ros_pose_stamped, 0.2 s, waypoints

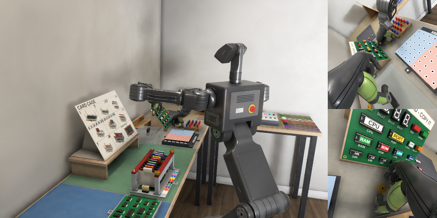R 620 2 3, -1 0 -100, 94 33 -1, 26, tips 16 18 106, 16 76 108, 6 43 74, -10 41 66, -22 39 60. L 500 233 159, 0 0 -100, -58 81 0, 26, tips 16 -18 107, 16 -75 108, 6 -44 74, -10 -41 66, -21 -39 60. Base. Camera -1153 1056 702, 85 -45 -26, -46 -89 2
right_pose: {position: {x: 0.6198, y: 0.0023, z: 0.0031}, orientation: {x: -0.579, y: -0.815, z: 0.002, w: 0.007}}
right_gripper: {position: 0.0263}
right_thumb: {thumb_x: 0.0164, thumb_y: 0.0184, thumb_z: 0.1062}
right_index: {index_x: 0.0163, index_y: 0.0761, index_z: 0.1076}
right_middle: {middle_x: 0.0058, middle_y: 0.0434, middle_z: 0.0742}
right_ring: {ring_x: -0.0097, ring_y: 0.0406, ring_z: 0.0656}
right_little: {little_x: -0.0215, little_y: 0.0390, little_z: 0.0598}
left_pose: {position: {x: 0.5001, y: 0.2327, z: 0.1590}, orientation: {x: -0.305, y: 0.952, z: 0.002, w: 0.002}}
left_gripper: {position: 0.0265}
left_thumb: {thumb_x: 0.0158, thumb_y: -0.0181, thumb_z: 0.1068}
left_index: {index_x: 0.0162, index_y: -0.0753, index_z: 0.1075}
left_middle: {middle_x: 0.0065, middle_y: -0.0439, middle_z: 0.0744}
left_ring: {ring_x: -0.0097, ring_y: -0.0405, ring_z: 0.0656}
left_little: {little_x: -0.0215, little_y: -0.0389, little_z: 0.0595}
base: {forward: 0.0000, left: 0.0000, turn_left: 0.000}

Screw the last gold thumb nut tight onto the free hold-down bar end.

right_pose: {position: {x: 0.6198, y: 0.0023, z: 0.0171}, orientation: {x: -0.579, y: -0.815, z: -0.002, w: 0.005}}
right_gripper: {position: 0.0270}
right_thumb: {thumb_x: 0.0160, thumb_y: 0.0183, thumb_z: 0.1059}
right_index: {index_x: 0.0163, index_y: 0.0758, index_z: 0.1078}
right_middle: {middle_x: 0.0058, middle_y: 0.0434, middle_z: 0.0743}
right_little: {little_x: -0.0211, little_y: 0.0391, little_z: 0.0590}
left_pose: {position: {x: 0.4995, y: 0.2329, z: 0.1597}, orientation: {x: -0.301, y: 0.954, z: 0.002, w: 0.000}}
left_gripper: {position: 0.0263}
left_thumb: {thumb_x: 0.0164, thumb_y: -0.0179, thumb_z: 0.1070}
left_index: {index_x: 0.0163, index_y: -0.0759, index_z: 0.1069}
left_middle: {middle_x: 0.0065, middle_y: -0.0440, middle_z: 0.0745}
left_ring: {ring_x: -0.0097, ring_y: -0.0405, ring_z: 0.0651}
left_little: {little_x: -0.0213, little_y: -0.0389, little_z: 0.0596}
